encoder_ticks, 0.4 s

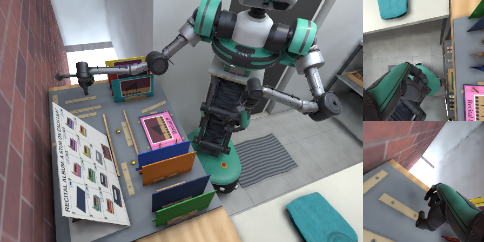R joints 45 27 48 49 -52 -92 83, 341 -711 53, -1 1 -100, -75 -66 0, 19, tips 17 23 107, 17 70 108, 6 44 74, -10 40 66, -21 40 60. L joints 62 34 -64 116 71 -104 148, 376 23 164, -17 -62 -77, -21 -74 64, 10, tips 15 -35 124, 24 -59 126, 6 -60 125, -10 -40 66, -21 -39 59. Torso joints 323. Base. Camera 1060 -30 868, -66 -14 -74, -32 94 11
2557,2356,2589,2604,1453,1001,2994,19,17,23,107,17,70,108,6,44,74,-10,40,66,-21,40,60,2753,2440,1315,3365,2854,865,3728,10,15,-35,124,24,-59,126,6,-60,125,-10,-40,66,-21,-39,59,323,0,0,2048

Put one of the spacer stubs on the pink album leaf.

2564,2336,2577,2610,1447,993,3012,19,17,23,107,17,70,108,6,44,74,-10,40,66,-22,40,59,2753,2440,1315,3365,2854,865,3727,10,15,-34,124,24,-59,125,6,-60,125,-10,-40,65,-21,-39,59,323,0,0,2048
